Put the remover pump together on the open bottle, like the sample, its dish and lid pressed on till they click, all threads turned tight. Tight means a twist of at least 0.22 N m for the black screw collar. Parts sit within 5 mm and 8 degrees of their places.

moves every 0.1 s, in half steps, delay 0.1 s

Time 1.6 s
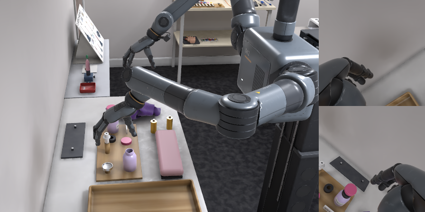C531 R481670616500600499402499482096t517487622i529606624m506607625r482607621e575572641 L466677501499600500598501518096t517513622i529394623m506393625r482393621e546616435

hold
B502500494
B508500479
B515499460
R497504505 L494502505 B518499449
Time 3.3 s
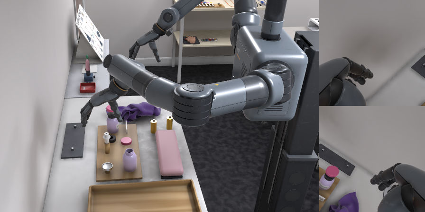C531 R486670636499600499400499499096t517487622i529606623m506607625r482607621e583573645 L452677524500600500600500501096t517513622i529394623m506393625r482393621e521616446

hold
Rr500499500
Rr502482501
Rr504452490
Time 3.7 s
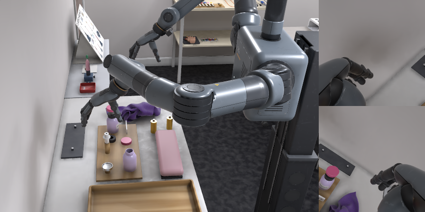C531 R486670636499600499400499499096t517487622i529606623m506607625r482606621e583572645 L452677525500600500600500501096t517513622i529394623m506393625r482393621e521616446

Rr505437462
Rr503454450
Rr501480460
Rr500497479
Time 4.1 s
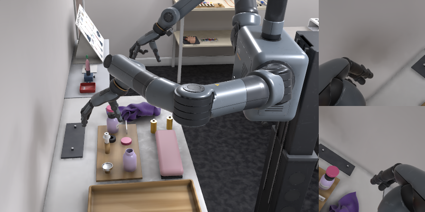C531 R486670635499600499400499499096t517487622i529606623m506607625r487541581e583572645 L453677524499600500600501501096t517513622i529394623m506393625r482393621e521616446

Rr500499491
Rt500502501i500498501m500498500 L502502499t500498501i500502501m500502500r500502500
R502500499500502500500t500507502i499493501m500492500 L511512489510496503500t500493502i499507501m500508500r501508500
R500500500500504500500t500511502i499489501m500488500 L525528477521494504500t500489501i499511501m500512500r501512500
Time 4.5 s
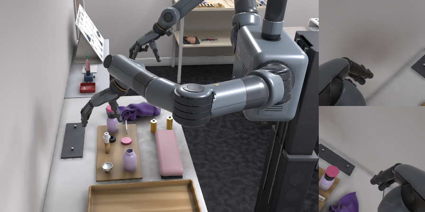C531 R486670636499600499400499499096t517487622i529606624m506607625r487540567e583572645 L453677524499600500600501501096t517512622i529394624m506393625r482393621e521616446

R500498497t500510501i499488500m500488500 L534538466531492506500t500490501i499512500m500512500r501512500
Rt500512500i499489500m500488500 L540546461536488507500t500489500i499510500m500511500r501511500
Rt500510500i499488500m500488500 L545548460538488506500t500491501i500504501m500502500r501506500
Rt500510500i499487500m500488500 L544548462536488507500t500499500i500502500m500501500r500501500
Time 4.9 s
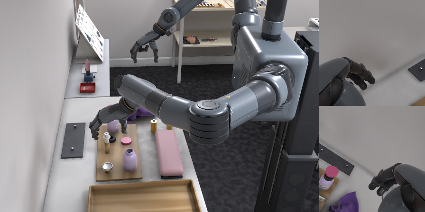C531 R486670635499600499400499500073t517502624i528590625m506591625r487540567e583572644 L460687518494597524599504510073t517499624i528409625m506408625r483409621e530621434

Rt500512500i499488500m500488500 L541550465536488507500t500498500i500501500m500501500r500501500
Rt500511500i499488500m500488500 L541552465538490506500t500485500i499509500m500506500
Rt500510500i499490500m500488500 L543550464538490506500t500501500i500501500m500502500
R500500500t500509500i500495500m500495500 L544550462536488507500t500497500i500503500m500502500
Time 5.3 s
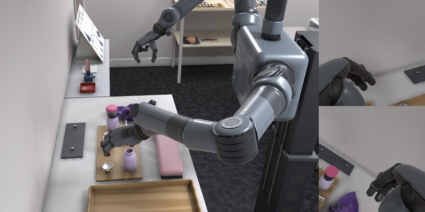C531 R486670635499600499400499500048t517513624i526577625m506578625r487540567e583572644 L467696511487588546598505518067t517494624i527412625m506410625r484410621e544625423

Rt500501500i500499500m500499500 L541548465536488507500t500507499i500496499m500499500
Rt500507499i500495499m500495499r500500499 L539548469533490507500i500498500e571550477
Rt500502500i500499500m500498500r500501500 L537542476529492505500e582572484
Rt500506499i500497499m500497499r500500499 L528532480524494504500i500499500e585580491
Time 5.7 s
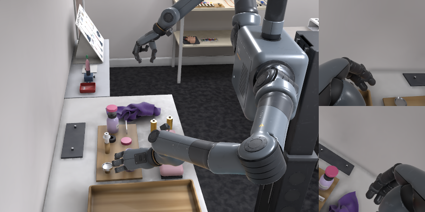C531 R486670636499600499400499500033t517521624i526570624m506570624r487540566e582572644 L477707504478570568596504527067t517495624i527412625m506411625r484411621e559633416

Rt501517496i499493498m500493497r500500498 L523530477521492504500e582576501
Rt500501500i500501500m500501500r500499500 L522530480521492504500e577568508
Rm500502501r500500501 L524532479521492504500e574562513
L524532479521492504500e569556517
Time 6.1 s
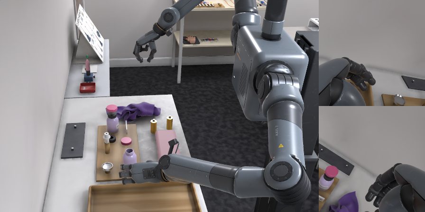C531 R486670635499600499400499500020t517530622i525567624m506567623r487540566e582572644 L482713499473557577595501532068t517496623i527411625m506411625r484411621e577649416

L516522485514494504500e546534512
Le515514506
hold
hold
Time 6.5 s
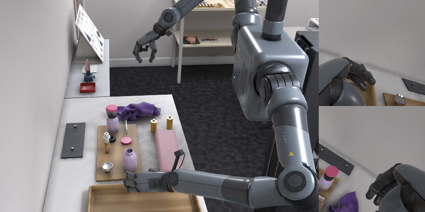C531 R486670635499600499400499500030t517524623i526570624m506570624r487540567e582572644 L485717497469550581594501535068t517496623i527411625m506411625r484411621e586656418

hold
R499498498498500501500
R493496495495500504500
R483496491493498508500
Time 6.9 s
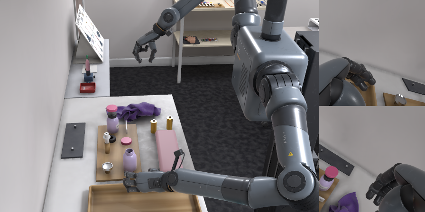C531 R486670635499600499400499500030t517524623i526570624m506570624r487540567e583572644 L485717497469550581593501536068t517496623i527411625m506411625r484411621e586657418

R473494488490498510500e499520521
R466492486486498514500e498526527
R459490484484498518500
R454488483482500519500
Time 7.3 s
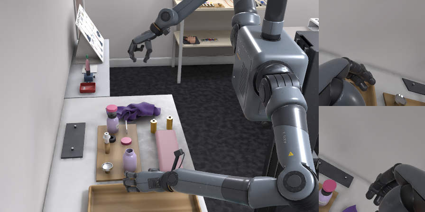C531 R479668632490599490401490499030t517524624i526570624m506570624r487540567e583577649 L485716497469550581593501536068t517496623i527411625m506411625r484411621e586657418

R446488484481502521500
R443492486479502522500
R442498488479504522500
R440508486479506519500
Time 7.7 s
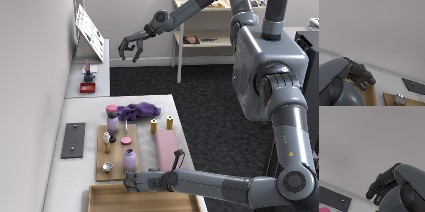C531 R467665629475594475403475503030t517524624i526570624m506570624r487540567e581590658 L485716497469550581593501536068t517496623i527411625m506411625r484411621e586657418

R442518482480508513500
R446532477481508508500e471598528 Le499500498
R446544464482506499500e458598521
R451576444485504491500e444618513
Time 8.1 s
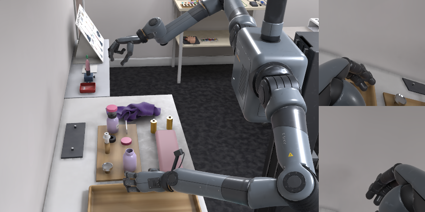C531 R455666626464586463407466512030t517524624i526570624m506570624r487540567e577607665 L485716497469550581593501536068t517496623i527411625m506411625r484411621e586657418

R457590427489498489500e439624500 L500504500502500499500
R462572420496494488500e443604486
R469562410506490488500e436596474
R477554403514488489500e437586466
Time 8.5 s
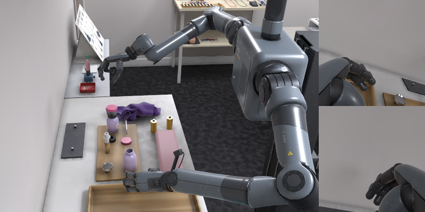C531 R446685609474586456404476511030t517524624i526570624m506570624r487540567e565631665 L484716497469550581593500536068t517496623i527411625m506411625r484411621e586656418

R481542402521484488500e436574458
R486532402527480489500e436564451
R490522406531478491500e437554446
R493512414532478492500e437540443
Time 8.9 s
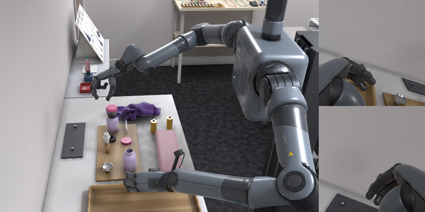C531 R442694588487594469401484495030t517524624i526570624m506570624r487540567e551647656 L485716497469550581593500536068t517496623i527411625m506411625r484411621e586656418

R499504419529476492500e443532443
R506500427528476493500e451524447
R509496437525480493500e459518451
R510494449521484494500e466512458
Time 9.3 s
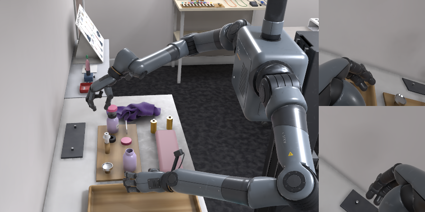C531 R443695574495599486403492477030t517524624i526570624m506570624r487540567e538655645 L485717497469550581593500536068t517496623i527411625m506411625r484411621e586656418

R509494460516486498500e477510467
R508496471512488498500e483506475
R505498483506494498500e489502486
R501498494502498499500e495500494
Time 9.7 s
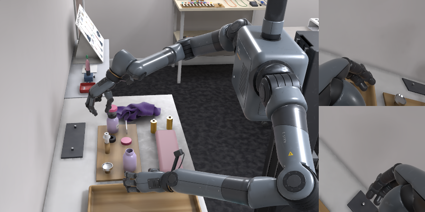C531 R445694564500600500406500465030t517524624i526570624m506570624r487540567e533657637 L485716497469550581593500536068t517496623i527411625m506411625r484411621e586656418

hold
hold
hold
R506522501
R512546498
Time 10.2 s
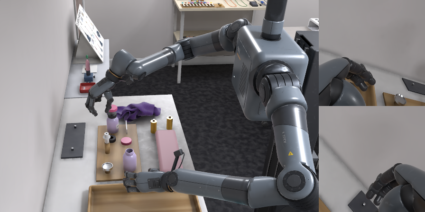C531 R445694564500600500406500465030t517524624i526570624m506570624r487540567e532657636 L485717497469550581593500536068t517496623i527411625m506411625r484411621e586656418

R519570498
R522584498
R519584498
R512572498
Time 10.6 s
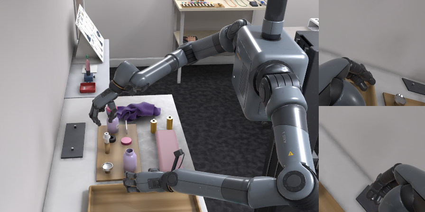C531 R448708564500600500406500465030t517524624i526570624m506570624r487540567e536663636 L485717497469550581593500536068t517496623i527411625m506411625r484411621e586656418

R507554499
R502536499
R500518500
R501506502
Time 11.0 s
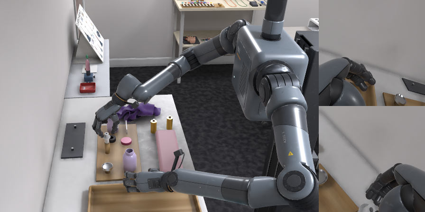C531 R450721563500600500406500465030t517524624i526570624m506570624r487540567e539668634 L485717497469550581593500536068t517496623i527411625m506411625r484411621e586656418

hold
hold
hold
hold
R497498500t500505500i500496500m500495500
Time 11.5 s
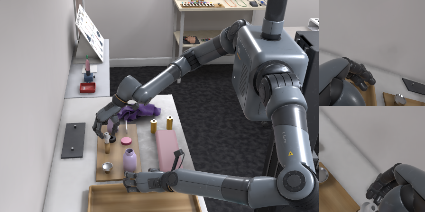C531 R450722564500600500406500465030t517524624i526570624m506570624r487540567e539668634 L485717497469550581593500536068t517496623i527411625m506411625r484411621e586656418

R496498501
Rt500505500m500495500
Rt500504500i500496500m500495500
Rt500504500i500496500m500495500
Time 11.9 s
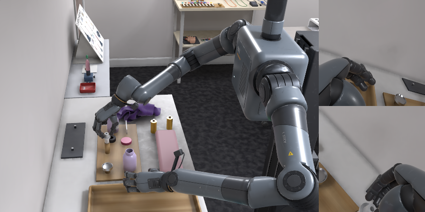C531 R449721564500600500406500465021t517529624i525566624m506565624r487540567e539668634 L485717497469550581593500536068t517496623i527411625m506411625r484411621e586656418

Rm500495500
Rt500504500i500496500m500495500
Rt500502500i500496500m500498500
Rt500499500i500496500m500501500
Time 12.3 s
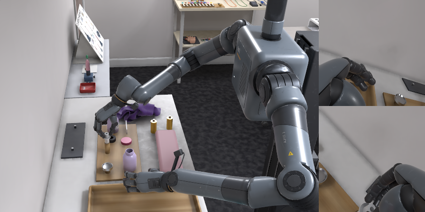C531 R449721564500600500406500465013t517532624i525562624m506560625r487540567e539668634 L485717497469550581593500536068t517496623i527411625m506411625r484411621e586656418

R501498502i500496500m500501499
R501480502i500496500
R500460500i500496500
R498444501i500495500e487476513
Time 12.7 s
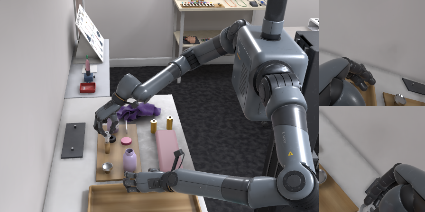C531 R449718564500600500406500465013t517530624i524557625m506561624r487540567e539668634 L485717497469550581593500536068t517496623i527411625m506411625r484411621e586656418

R502436499i500495500e486472514
R507422492t500505499i500499499m500499500
R518416481t501512497i500496498m500495499r500500498
R544436455t500505500i500498500m500496500r500499500
